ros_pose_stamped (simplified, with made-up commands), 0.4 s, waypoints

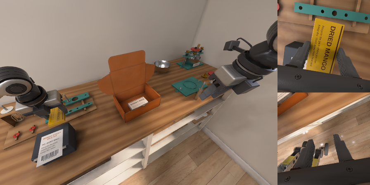R 373 -244 246, 25 14 -96, 27 -96 -7, 41. L 380 357 128, 21 13 -97, 48 -88 -1, 55. Base. Head 0 42. Camera 124 0 484, 74 0 -67, 0 -100 0
right_pose: {position: {x: 0.3727, y: -0.2442, z: 0.2464}, orientation: {x: -0.981, y: -0.131, z: -0.135, w: 0.051}}
right_gripper: {position: 0.0405}
left_pose: {position: {x: 0.3802, y: 0.3566, z: 0.1284}, orientation: {x: -0.961, y: -0.247, z: -0.118, w: 0.036}}
left_gripper: {position: 0.0552}
base: {forward: 0.0000, left: 0.0000, turn_left: 0.000}
head: {pan: 0.001, tilt: 0.735}

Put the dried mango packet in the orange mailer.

right_pose: {position: {x: 0.3725, y: -0.2443, z: 0.2464}, orientation: {x: -0.981, y: -0.131, z: -0.135, w: 0.052}}
left_pose: {position: {x: 0.4055, y: 0.2441, z: 0.1286}, orientation: {x: -0.992, y: -0.026, z: -0.124, w: 0.005}}
left_gripper: {position: 0.0538}
